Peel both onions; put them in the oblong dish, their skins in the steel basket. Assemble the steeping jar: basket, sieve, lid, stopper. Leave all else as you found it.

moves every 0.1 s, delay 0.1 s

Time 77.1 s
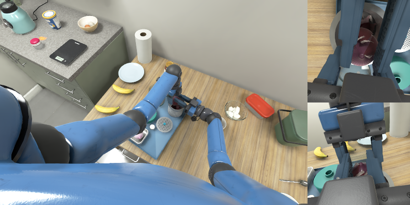C560 R532685364421504562562500579021e561648257 L529698367510599493438501422055e480635305

hold
hold
hold
hold
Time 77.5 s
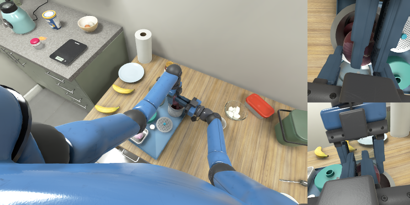C560 R532685364421504562562500579012e561648257 L529698367510599493438500422055e480635305

R502499499
R504498496
R506498494501501500516
R507499493
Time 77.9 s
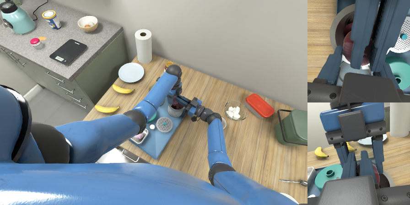C560 R533685363422504562562500578010e561649256 L530698367510599493438501422055e480635304

R507499493500500500540
R507500495500500499540
R505501497500500500531
hold
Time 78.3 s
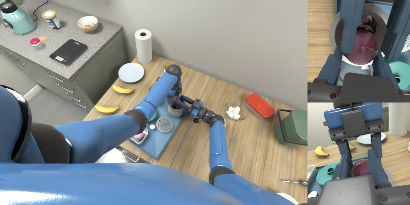C560 R536685361422504563563499578047e561649254 L529698367510599493438501422055e480635305

hold
hold
R498500501504500504493
R496500502507499508485
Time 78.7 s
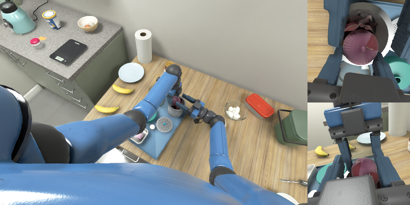C560 R536685361422503562562500578056e561649256 L529698367510599493438501422055e480635304

R496500503508499510500
R496500503509500510480
R496500503509500509500
R497499502507500508500
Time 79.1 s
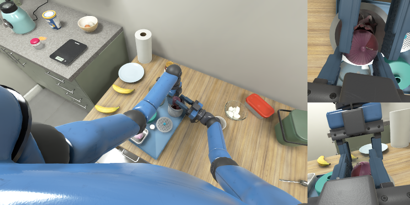C560 R534685362423483561562499578036e564644268 L529698367510599493438501422055e480635304

R498499501504500505500
R499500499
hold
R500500499500500500464
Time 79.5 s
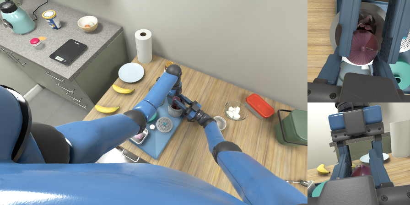C560 R534685362424475560562498578036e565641274 L529699367510599493438500422055e480635304

hold
hold
hold
hold
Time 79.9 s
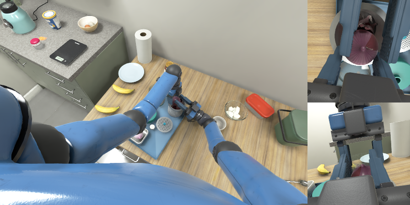C560 R534685362424475560562498578033e565640275 L529698367510599493438501422055e480635304

hold
hold
hold
hold
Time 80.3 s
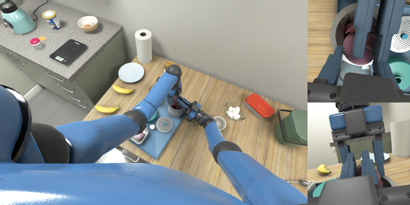C560 R533685362424475560562499578013e565640275 L529699367510599494438501422055e479635304

hold
hold
hold
hold
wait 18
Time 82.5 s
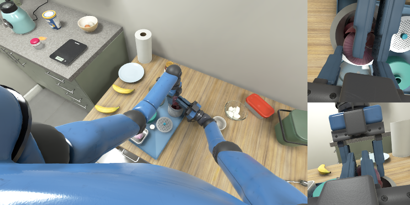C560 R534685362424475560562499578013e565640275 L529699367510599493438501422055e479635304

hold
hold
hold
hold
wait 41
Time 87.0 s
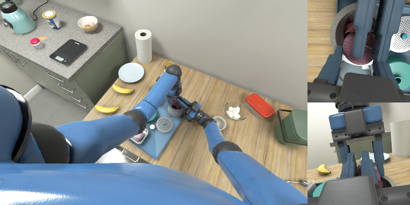C560 R534685362424475560562499578013e565640275 L529699367510599493438501422055e479635304

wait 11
R501499498
R503499495
R504499493
R504499492
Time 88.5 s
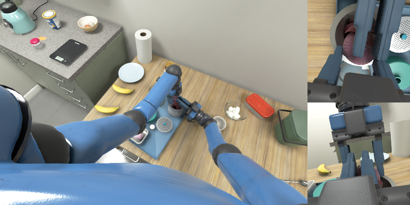C560 R534685361424475560563498578012e565643271 L529698367510599493438501422055e479635304

R504499492
R504499492500499500534
R503499494
hold
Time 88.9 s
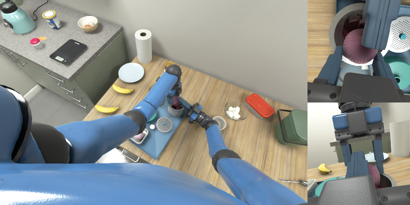C560 R536685359424476560563498578000e565644267 L529698367510599493438500422055e480635304

hold
hold
hold
hold
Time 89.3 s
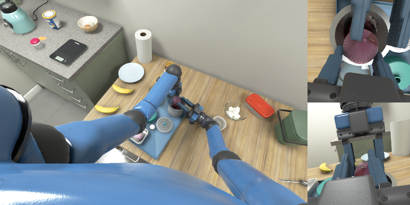C560 R536685359424475560562498578045e565644268 L529698367510599493438501422055e480635304

hold
R500500499
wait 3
R499501503498500497494
R499503505496500495488
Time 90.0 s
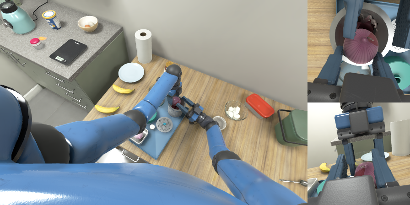C560 R536685359424476560562498578046e564645267 L529698367510599493438501422055e480635304

R500504506495500494500
R500504505495500495500
R500502503497500497500
hold
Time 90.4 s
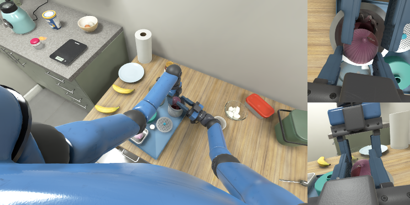C560 R536687361422486561562499579034e564646264 L529698367510599493438501422055e480635305

hold
R500500500500500500466
hold
hold
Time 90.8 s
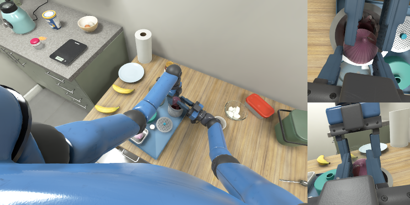C560 R536687361422487561561499579015e564646264 L529698368510599493438501421055e480635305

hold
hold
hold
hold
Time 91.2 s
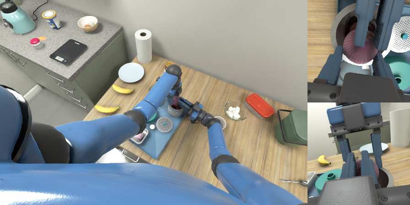C560 R536687361422487561561499579012e564646264 L529699367510599494438501421055e480635304

hold
hold
hold
hold
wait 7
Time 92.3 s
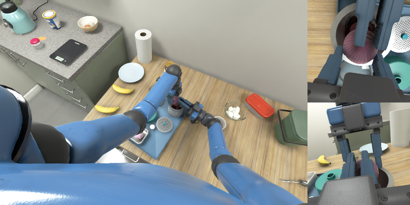C560 R536687361422487561562499579012e564646264 L529699367510599494438501421055e480635304

hold
hold
hold
hold
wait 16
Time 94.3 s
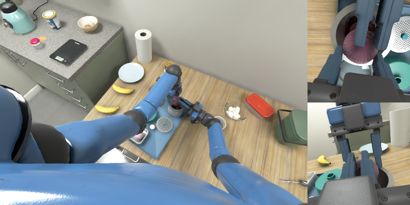C560 R536687361422487561562499579012e564646264 L529699367510599494438501421055e480635304

hold
hold
hold
hold
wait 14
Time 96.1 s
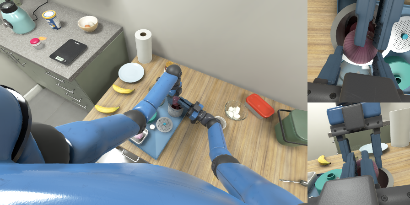C560 R536687361422487561562499579012e564646264 L529699367510599494438501421055e480635304

hold
hold
hold
hold
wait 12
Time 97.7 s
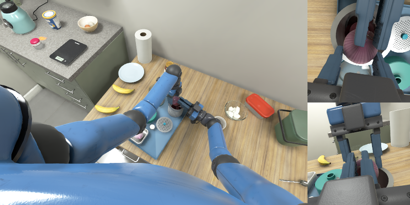C560 R536687361422487561562499579012e564646264 L529699367510599494438501421055e480635304

hold
hold
hold
hold
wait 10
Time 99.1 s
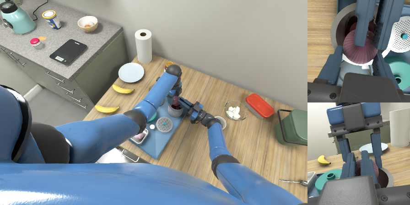C560 R536687361422487561562499579012e564646264 L529699367510599494438501421055e480635304

hold
L501499500499506500500
L502499501499512500500
L503499502499515500500
L504499502500516500500
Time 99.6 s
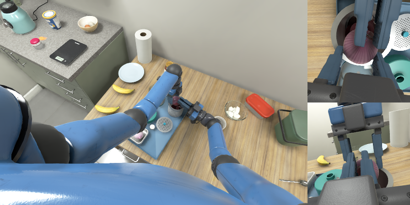C560 R536687361422486562562499578011e564646264 L530699368509599492431501428055e481633307

R500500501500500499500 L505498502499515500500
L504498502499514500500
L504498503500514500500
L504499502500513500500
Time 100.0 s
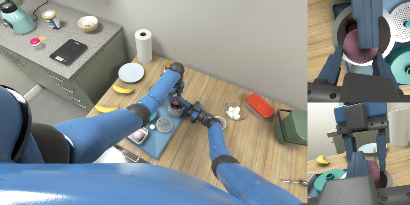C560 R536687361422487561562499578000e564646264 L532699369507599490416500445055e484630310

L502499502500508500500
hold
L500499500
hold
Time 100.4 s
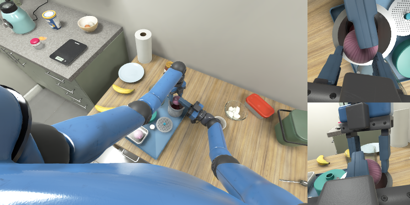C560 R536687361422487561562499578000e564646264 L533698370506599489411500454055e485628311

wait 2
R506500495
R512500490
R517499485
R520497480500500500518 L500498499
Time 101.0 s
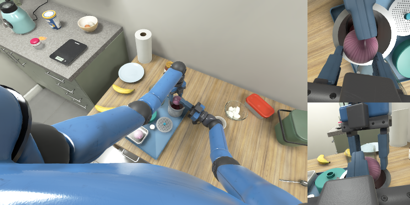C560 R539687358422487561562499578000e565647260 L533698370506599489411500454055e485628311

R520494472 L500492499
R517492465500500500540 L498485499
R514489459500500500540 L491479496502499501500
R513487456501500500540 L483476491505499503500
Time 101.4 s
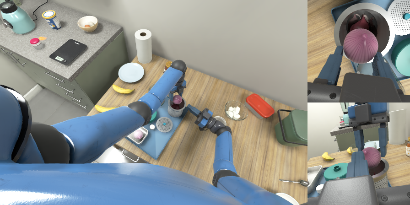C560 R548684345422488562562499578000e561651245 L532694370506599490411500454055e483631308

R512486454501500501540 L472476485507498505500
R511486455501500501540 L463477481509497506500
R510488459500499500540 L458483479510497507500
R508490465500499500540 L456489478510497508500
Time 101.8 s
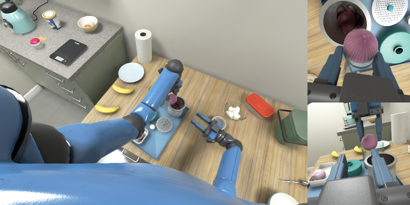C560 R553679325422487562563499578058e553653230 L519684363499600502413500450055e474642295

R507492474501500501529 L455495477510497508500
R505495483 L455499477510497508500
R502497492 L455500477510497508500
L455500477510497507500
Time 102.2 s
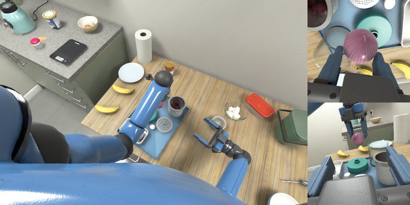C560 R556676315423487562563499578094e549652226 L499682353487598518416499446055e462650278

L455502477510497507500
L455506477511497508500
L457513479511497508500
R500500500 L461521481511497508500
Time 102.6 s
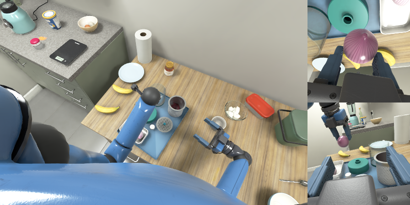C560 R556676315422487562562499578094e550652226 L480683343476592532418499443055e449653258

L466530484511497508500
L471536486511497508500
L475539487511497507500
L478539489510498506490
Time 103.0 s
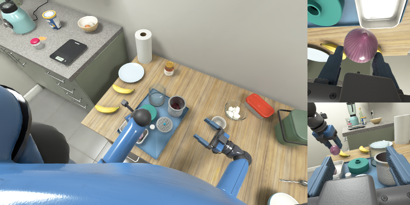C560 R556676315422487562562499578094e550652227 L465697337464581545421499438053e439651244

L484536492507498505490
L491531495504499503490
L497523498
L499516499
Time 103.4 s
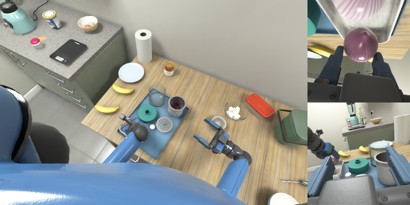C560 R556676315422487562562499578094e550652227 L459712334458574552423500437053e436650242

L500508500
L500502500500500500511
hold
hold
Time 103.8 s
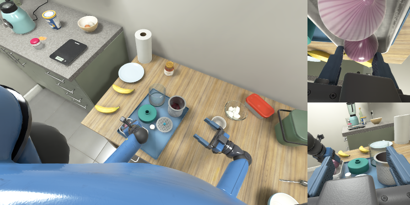C560 R556676315422487562562499578094e550652227 L459716334458574552422501437053e437650242

hold
hold
hold
hold
hold
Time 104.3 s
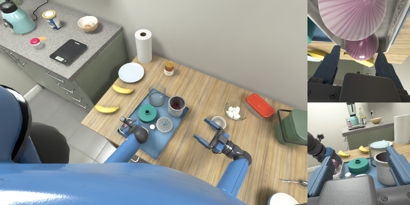C560 R556676315422487562562499578094e550652227 L459716334458574552422501437064e437650242

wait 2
L500499500
L500492500
L501484500
L508476503500501500500
L518472508500503500497
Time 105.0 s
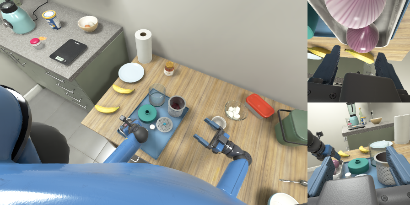C560 R556676315422487562562499578094e550652227 L460709334458574552422500437064e436650242

L531476513499505500500
L542483517499507499500
L547486520499509499500
L548487520499509499496
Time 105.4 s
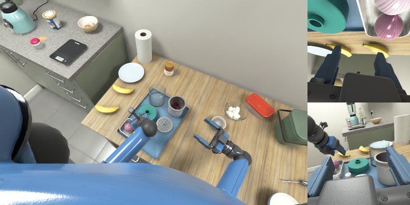C560 R556676315422487562562499578094e550652227 L477700341465575555416500446061e442652251

L547487520499508499500
L547487519498508499500
L547487519498509500500
L547487519499509499495
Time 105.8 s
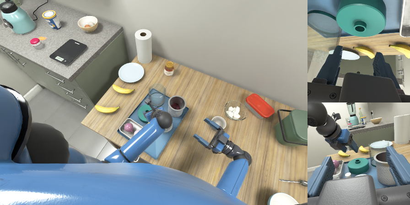C560 R556676315422487562562499578094e550652227 L498695350472577558410500457057e454652263

L546487519499508499500
L547486519499509499500
L547486519499509499500
L546487518499508499496
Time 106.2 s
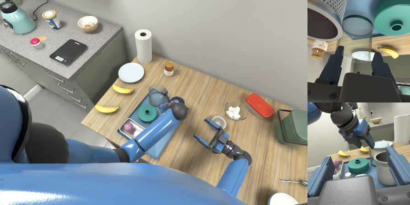C560 R556676315422487562562499578094e550652227 L519689358480578560405500469052e468650273

L543488517499508499500
L537491515499507499500
L522501509
L509509503500502499500
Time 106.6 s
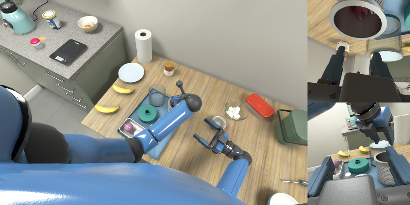C560 R556676315422487562562499578094e549652226 L534686364486579560403500477048e478645281

L502508500
hold
L499500500500500500500
hold
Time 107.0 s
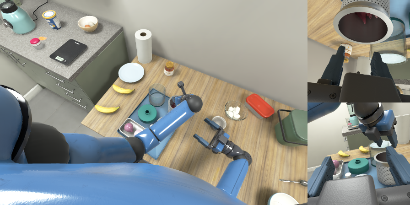C560 R556676315422487562562499578094e550652227 L535688364487579560402501479048e478646281

L500501500
L500507500
L500514500
L499519500
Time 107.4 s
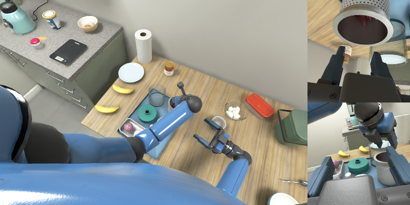C560 R556676315422487562562499578094e550652227 L535692364487579560402500479048e478646281

L499520500
L500519499
L500515499500500500535
L500508500
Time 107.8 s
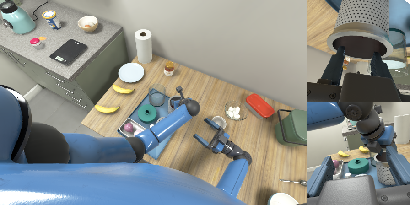C560 R556676315422487562562499578094e550652227 L534700364487579560402500478048e478645281

L500503500
L500501500
L500501500
hold
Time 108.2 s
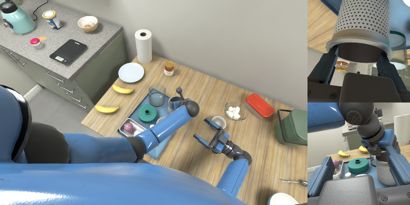C560 R556676315422487562562499578094e550652227 L535701364487579560402500479072e479645281

L500502500
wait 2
L500495500
L499486500
L497473502500498499500
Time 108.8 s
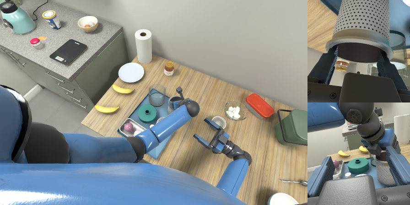C560 R556676315422487562562499578094e550652226 L534698364487579560402500479073e478645281

L494463503500496500500
L493456505500495500500
L492452506500494500500
L490451507501493500500
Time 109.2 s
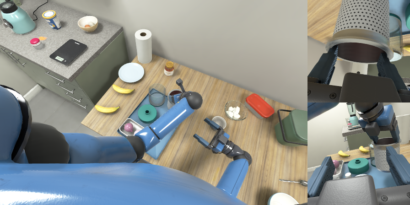C560 R556676315422487562562499578094e550652227 L532680366483579559404501472073e479645283

L487454509501493500500
L478462515500493500500
L470471521500492501500
L463484525500492501500
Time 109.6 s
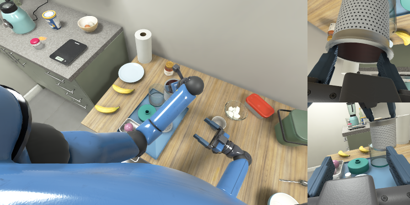C560 R556676315422487562562499578094e549652227 L522663373477579557408500461073e480643288

L461495527500493500500
L464505525500494500500
L470510521501495500500
L480511513501497500500
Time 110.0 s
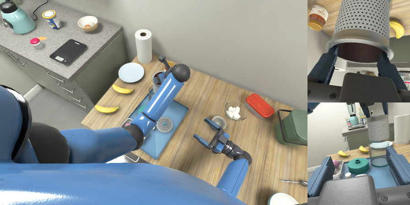C560 R556676315422487562562499578094e550652226 L507664383472579554412501453073e476643292

L489510506500498500500
L496505502
hold
hold
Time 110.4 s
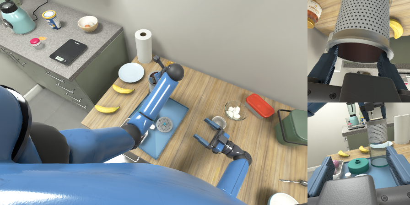C560 R556676315422487562562499578094e550652226 L504667385471579554413501451073e475643292

hold
hold
L501499500
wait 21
L500504499
L499509499
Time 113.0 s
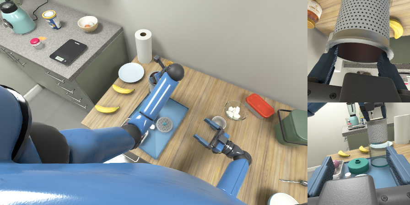C560 R556676315422487562562499578094e550652227 L504667385471579554413501451073e475643292

L500512499
L500515500
L500523499
L500530499
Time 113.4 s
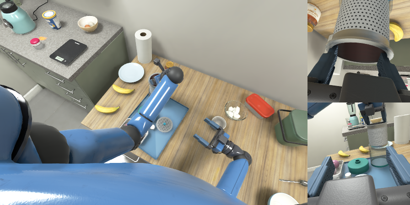C560 R556676315422487562562499578094e550652227 L504674385471579554413501451073e474644291

L500534499
L500536500
L500533500
L500528500
